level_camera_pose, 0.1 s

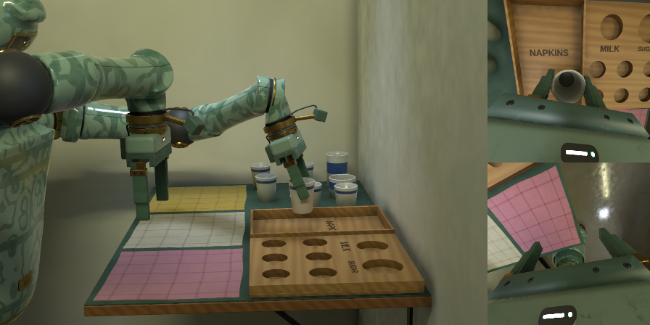R -163 300 1115, 0 100 0, -14 0 -99, 110. L 115 358 1393, 34 94 -8, -24 1 -97, 53. Base. Camera 467, -1 21 98, 100 4 0
R459575529500600500486500401110 L529589598534594492476501403053 B500500500

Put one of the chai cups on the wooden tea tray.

L531590587534593489469500405051
